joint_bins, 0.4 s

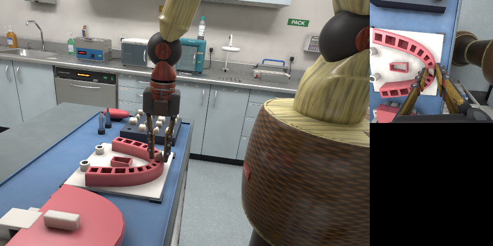R joints 2 13 42 108 -1 18 -92, 454 -11 73, -1 0 -100, -100 -2 1, 26. Torso joints 346. Base. Camera 415 565 404, -4 -92 -38, -100 0 10

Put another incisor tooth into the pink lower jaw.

128 127 128 129 128 129 128 49 128 128 128 128
